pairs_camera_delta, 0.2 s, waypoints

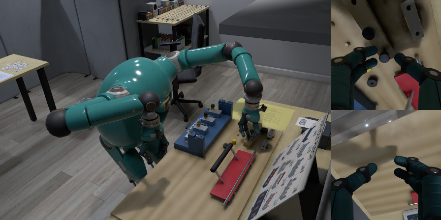R -39 172 1092, 6 85 52, 77 -37 52, 28, tips 0 -23 145, 12 22 146, -12 21 146. L 370 113 1291, 7 86 51, 43 44 -79, 28, tips 0 23 145, 12 -22 147, -12 -22 146. Base. Camera 852, -7 -85 -52

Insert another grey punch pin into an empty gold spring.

R: position x=+0 y=+0 z=+0 grip=+1 thumb thumb_x=+0 thumb_y=+0 thumb_z=+0 index index_x=+0 index_y=+0 index_z=+0 middle middle_x=+0 middle_y=+0 middle_z=+0 | L: position x=+0 y=+0 z=+0 grip=-5 thumb thumb_x=+0 thumb_y=-5 thumb_z=+0 index index_x=+0 index_y=+5 index_z=+0 middle middle_x=+0 middle_y=+5 middle_z=+0 | base forward=+0 left=+0 turn_left=+0.0
